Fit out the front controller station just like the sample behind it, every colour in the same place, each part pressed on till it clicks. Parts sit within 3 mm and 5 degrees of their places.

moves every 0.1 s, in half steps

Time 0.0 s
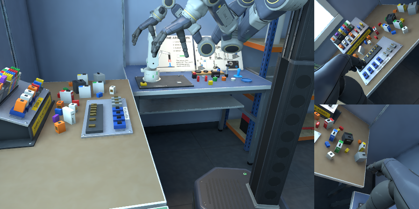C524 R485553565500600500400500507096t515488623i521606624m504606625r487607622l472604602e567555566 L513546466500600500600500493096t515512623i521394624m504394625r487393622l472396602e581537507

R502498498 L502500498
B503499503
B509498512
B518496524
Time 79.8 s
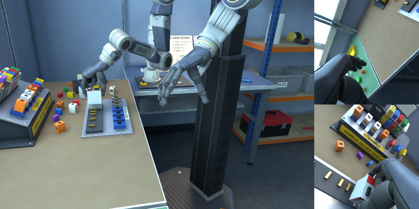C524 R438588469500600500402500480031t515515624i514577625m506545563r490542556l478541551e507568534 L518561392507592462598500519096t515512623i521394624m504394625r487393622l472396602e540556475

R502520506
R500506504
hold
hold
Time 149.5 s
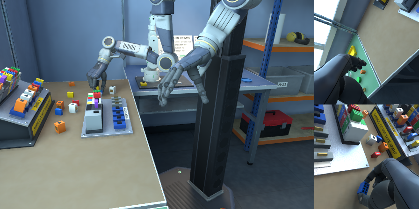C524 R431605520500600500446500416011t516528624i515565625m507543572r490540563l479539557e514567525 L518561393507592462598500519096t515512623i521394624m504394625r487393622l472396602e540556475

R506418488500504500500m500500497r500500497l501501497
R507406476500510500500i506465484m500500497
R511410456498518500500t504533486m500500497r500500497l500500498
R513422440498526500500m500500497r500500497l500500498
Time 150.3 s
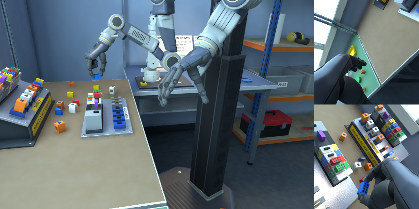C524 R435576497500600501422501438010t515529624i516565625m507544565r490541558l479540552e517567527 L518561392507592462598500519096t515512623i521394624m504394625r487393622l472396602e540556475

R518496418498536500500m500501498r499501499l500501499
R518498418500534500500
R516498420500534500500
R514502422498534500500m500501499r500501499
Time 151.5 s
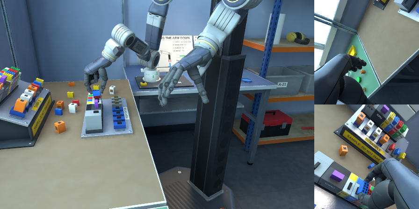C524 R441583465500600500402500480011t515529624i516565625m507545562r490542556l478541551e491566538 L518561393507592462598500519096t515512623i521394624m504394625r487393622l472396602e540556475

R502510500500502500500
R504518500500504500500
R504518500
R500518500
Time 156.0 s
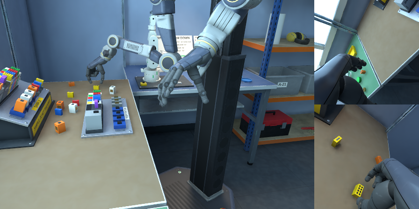C524 R421602546500600500400500505024t515519624i515574625m507543574r490540566l479539560e517566520 L518561393507592462598500519096t515512623i521394624m504394625r487393622l472396602e540556475

R502528498t500504500i500496500
R502522498
R502512500t500503500i500496500
Rt500503500i500496500
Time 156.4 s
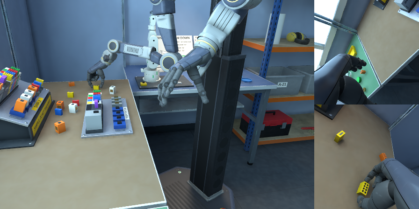C524 R421607546500600500400500505019t515523624i515570625m507543574r490540566l479539560e518566519 L518561392507592462598500519096t515512623i521394624m504394625r487393622l472396602e540556475

Ri500496500
Rt500503500i500496500
Rt500503500i500496500
Rt500500501i500501500
Rt501511498i502488497m499500499r500500499l500500499
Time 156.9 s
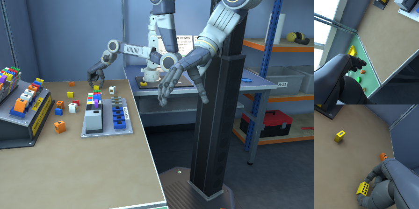C524 R421607546500600500400500505015t515525624i515566625m507543574r490540566l479539560e518566519 L518561393507592462598500519096t515512623i521394624m504394625r487393622l472396602e540556475

R502494500t502525492i504475491m500500497r500500497l500500497
R502470500t504535485i506467484l501500497
R504442496i506468485m500500497r500500497
R508420482498498500500t504534485i507466484m500500497r500500497l501501497
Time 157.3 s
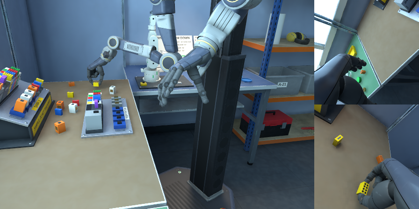C524 R421603546500600501400500505011t515528624i515564625m507544571r490540563l479539557e518566520 L518561393507592462598500519096t515512623i521394624m504394625r487393622l472396602e540556475

R511410466t504534486m500500497
R515416446500496500500m500500497r500500497l500500498
R519430430500494500500m500500497r500500497l500500498
R522448416500492500500
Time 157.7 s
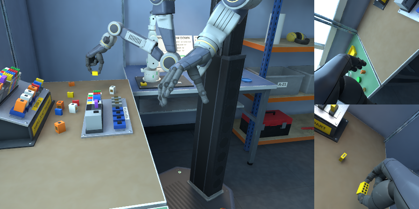C524 R424583534499600500400499502011t515528624i515564625m507544567r490540560l479539554e518566523 L518561393507592462598500519096t515512623i521394624m504394625r487393622l472396602e540556475

R524462409500492500500m500500497r500501497l500501498
R526472405500492500500e510498504
R526482401498492498500e508500506
R526490399498492498500m500501498r499501499l500501499
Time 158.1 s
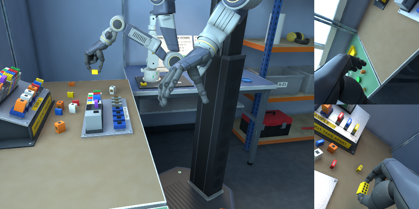C524 R429577516499600500400500497011t515528624i515564625m507544564r491541557l479540552e520566524 L518561392507592462598500519096t515512623i521394624m504394625r487393622l472396602e540556475

R526496399500492500500
R526498401500492500500
R526498401498490500500r500502499l500501499
R524500401498490500500
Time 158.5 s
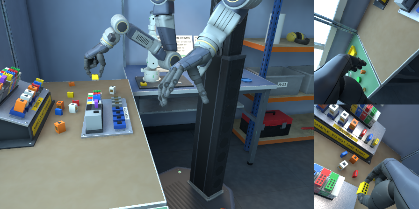C524 R435576491500600500401500490011t515528624i515564625m507545563r490542556l478541551e515567531 L518561392507592462598500519096t515512623i521394624m504394625r487393622l472396602e540556475

R526500401500492500500
R526500401500492500500
R524500403498492498500
R522504412498492498500e398478480
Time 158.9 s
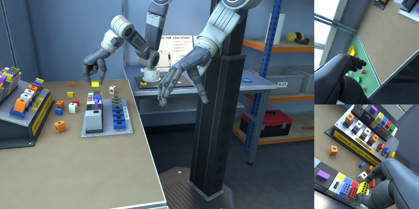C524 R440576469499600501401500483011t515528624i515564625m507545563r490543556l478542551e487565537 L518561393507592462598500519096t515512623i521394624m504394625r487393622l472396602e540556475

R520514428498494500500e435482473
R513530460
R506538488
R502526502
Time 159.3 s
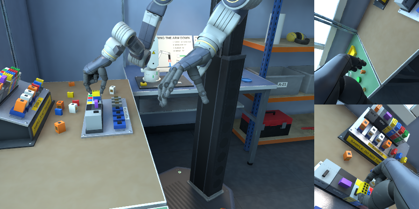C524 R443581459499600500402500481011t515528624i515564625m507545563r490543556l478542551e481564534 L518562392507592462598500519096t515512623i521394624m504394625r487393622l472396602e540556475

hold
hold
hold
R502508500500496500500
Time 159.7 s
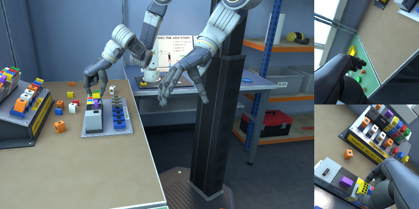C524 R442583459500600500402500481011t515528624i515564625m507545563r490543556l478542551e482564535 L518561392507592462598500519096t515512623i521394624m504394625r487393622l472396602e540556475

R502518502500494500500
R500520502500496500500
R500518500
R502520500
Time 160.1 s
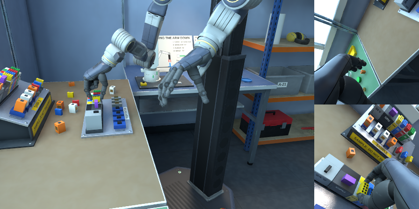C524 R442588459500600500403500478011t515528624i515564625m507545563r490543556l478542551e486565536 L518561392507592462598500519096t515512623i521394624m504394625r487393622l472396602e540556475

R502522500
R502526502
R502532500
R502532500
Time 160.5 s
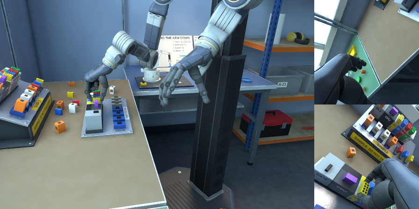C524 R442589459498600499403498478011t515528624i515564625m507545563r490543556l478542551e489566536 L519561393507592462598500519096t515512623i521394624m504394625r487393622l472396602e540556475

hold
hold
R502516500
R502506500t503527491i505474490
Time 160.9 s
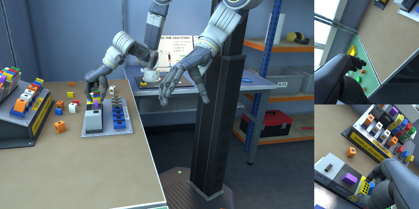C524 R442589459499600499403498478011t515528624i515564625m507545563r490543556l478542551e488566536 L519561393507592462598500519096t515512623i521394624m504394625r487393622l472396602e540556475

R502504500t501509498i502491498
R502502500t500499500i500501500
Rt500498500i500502500
Rt500498500i500503500
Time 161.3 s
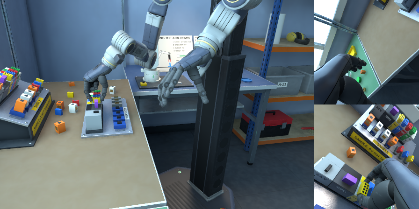C524 R442589459500600500402500478015t515525624i515566625m507545563r490543556l478542551e487566536 L518562392507592462598500519096t515512623i521394624m504394625r487393622l472396602e540557475

Rt500497500i500504500
R502494502t500494500i500508500m500499505r500498504l500498504
R502468504500498500500t500495500i500506500m500498507r500499503l500499503
R496442510t500497500m500499509r500498507l501498506e460488497
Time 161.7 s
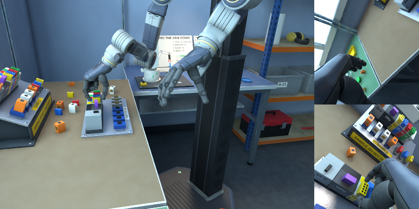C524 R442586459500600500403500477023t515520624i515573625m507543567r490542559l478541553e486565536 L518561392507592462598500519096t515512623i521394624m504394625r487393622l472396602e540557475

R479444538500496500500r500500504l500499503e484494514
R461460571500492500500m499501504r500500504l500500503e527504529
R452478589500488500500r500500502l500500502
R448490593500488500500t500501500m500500502r500500502
